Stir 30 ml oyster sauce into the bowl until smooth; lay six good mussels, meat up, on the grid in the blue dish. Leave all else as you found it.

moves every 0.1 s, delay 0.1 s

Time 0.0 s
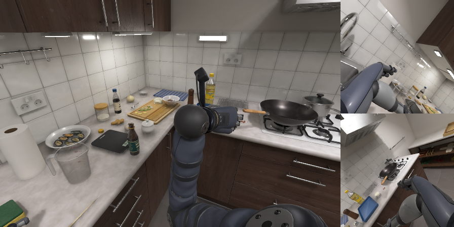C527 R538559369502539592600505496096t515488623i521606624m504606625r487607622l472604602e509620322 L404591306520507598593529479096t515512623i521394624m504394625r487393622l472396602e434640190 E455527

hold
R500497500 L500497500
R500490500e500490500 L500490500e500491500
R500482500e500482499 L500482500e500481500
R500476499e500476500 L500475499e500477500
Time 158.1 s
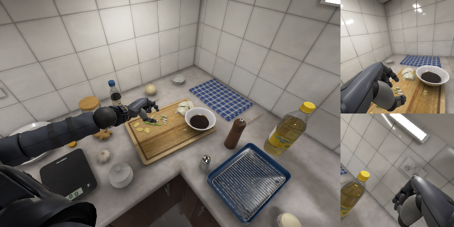C546 R631584317524591532556460573000t521544580i517548625m506544574r490540566l478539560e635559208 L482624369558580517484531406023t515480624i515427626m506457574r490460566l479461559e383589292 E525546

L457497508496480501500
L458497506496480501500e493499482
L458497505495480502500
L459497505495480502500
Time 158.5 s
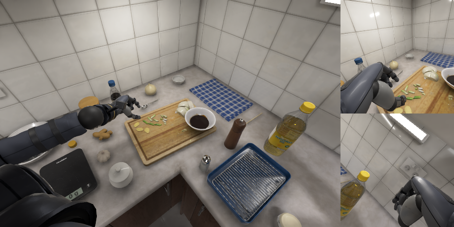C546 R630584317524591532556460573000t521544580i517548625m506544574r490540566l478539560e635559208 L463623373551581527512525404023t515480624i515427626m506457574r490460566l479461559e379587284 E525546

L458498504495480502500
L458499503495480502500
L459499502495480501500e500506489
L459500501496480501500e500505490
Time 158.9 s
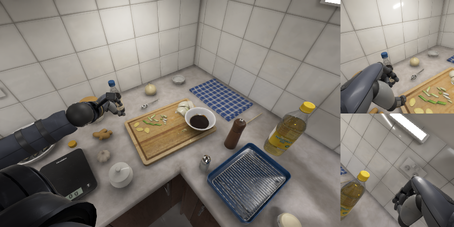C546 R630584317524591532556460573000t521544580i517548625m506544574r490540566l478539560e635559208 L445621375541584535538519410023t515480624i515427626m506457574r490460566l479461559e378589278 E525546

L458501500496480501500e501505492
L458501500495480501500e501505494
L459502499495480501500e502505496
L459503498495480501500e502504497
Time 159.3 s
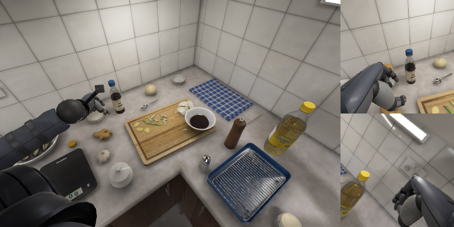C546 R630584317524591532556460573000t521544580i517548625m506544574r490540566l478539560e635559208 L427621376529587540562514423023t515480624i515427626m506457574r490460566l479461559e378590274 E525546

L459504497496480501500e501503497
L458504496496480501500
L458505495496480500500
L458506494496480500500
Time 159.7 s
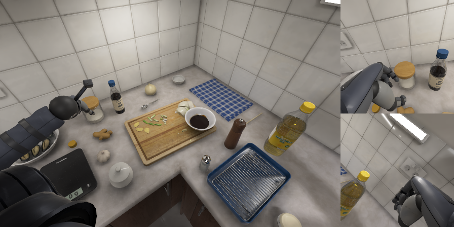C546 R630584317524591532556460573000t521544580i517548625m506544574r490540566l478539560e635559208 L409623375517590541582510444023t515480624i515427626m506457574r490460566l479461559e379592272 E525546

L458508492496481500500e501502498
L459509491496481500500e500501498
L458510489496480500500e501502498
L458511488496480500500e502504498
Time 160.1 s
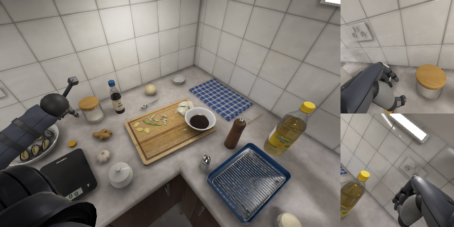C546 R630584317524591532556460573000t521544580i517548625m506544574r490540566l478539560e635559208 L390626372506592539595507469023t515480624i515426626m506457574r490460566l479461559e379594271 E525546

L458513486497480499500e502504497
L458514484497480499500e502505496
L458516482497481499500e502505496
L460516482498482499500e502505496
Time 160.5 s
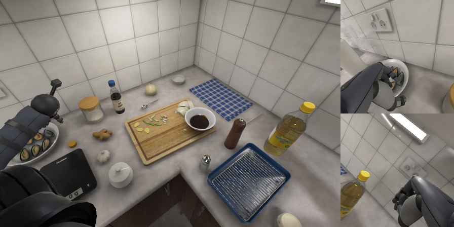C546 R630584317524591532556460573000t521544580i517548625m506544574r490540566l478539560e635559208 L372632365496594534600505497023t515480624i515426626m506457574r490460566l479461559e380596270 E525546

L467515483498485500500e502504497
L476512486498488500500e502503498
L487506493
L495501498500498500500
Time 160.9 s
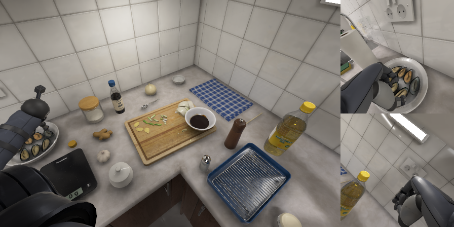C546 R631584317524591532556459573000t521544580i517548625m506544574r490540566l478539560e635559208 L358638358490595530598504520023t515480624i515426626m506457574r490460566l479461559e381598268 E525546

hold
hold
L501512499t500501500i500499500
L501524498
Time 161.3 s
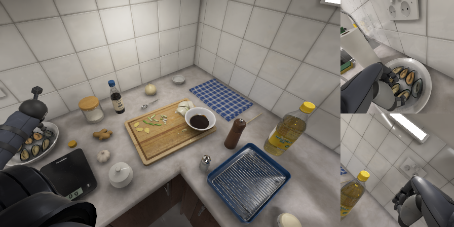C546 R630584317524591532556460573000t521544580i517548625m506544574r490540566l478539560e635559208 L356638358490595530598504521023t515480624i515426626m506457574r490460566l479461559e381598268 E525546

L500531497
L500531497e505507498
L501527498e504505500
L501522499
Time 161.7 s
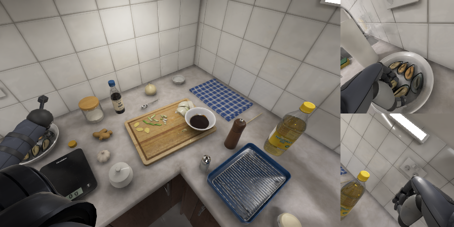C546 R630584317524591532556460573000t521544580i517548625m506544574r490540566l478539560e635559208 L356650357490595530598504521025t515481624i515426626m506457574r490460566l479461559e383601267 E525546

L500517500
L500513500
L501509500
Lt499503500
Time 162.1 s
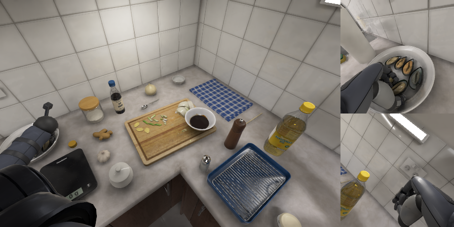C546 R630584317524591532556460573000t521544580i517548625m506544574r490540566l478539560e635559208 L356657357490595530598504521022t515479624i515426626m506457574r490460566l479461559e385603267 E525546

Lt498505500
Lt498506500
Lt498507501
Lt498508501
